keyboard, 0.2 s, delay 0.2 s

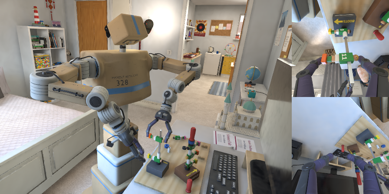R 9 483 655, 56 83 7, -13 0 99, 36, tips 0 -26 146, 0 26 147. L 85 521 865, -28 82 -50, 87 -1 -50, 89, tips 0 54 146, 0 -52 147. Base. Camera 1464, 2 33 95, 100 -5 0

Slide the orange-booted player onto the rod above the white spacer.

L> f22 x15
